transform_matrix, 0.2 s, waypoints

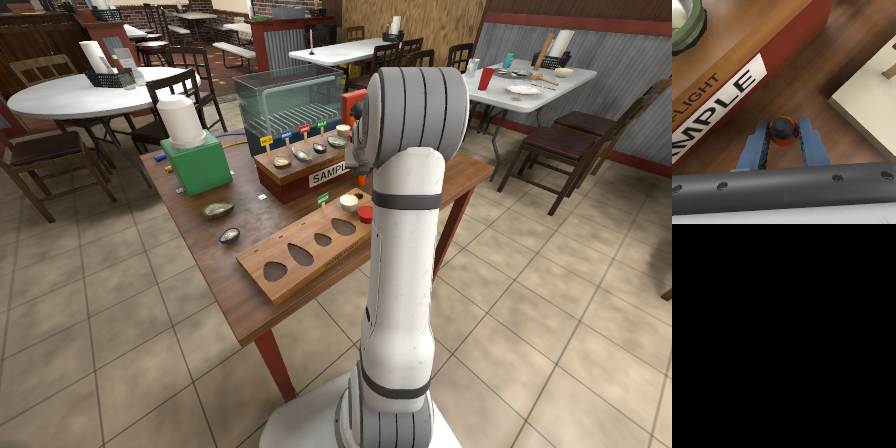R 636 -269 48, 50 -25 -83, -45 -89 0, 29. Base. Camera -1 115 498, 67 -31 -68, -42 -91 0
matrix: 0.738 -0.450 0.503 0.636 -0.371 -0.893 -0.255 -0.269 0.563 0.001 -0.826 0.048; gripper: 0.029
base: 0.000 0.000 0.000

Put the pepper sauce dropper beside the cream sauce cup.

matrix: 0.736 -0.450 0.505 0.636 -0.371 -0.893 -0.255 -0.269 0.566 0.001 -0.825 0.055; gripper: 0.027
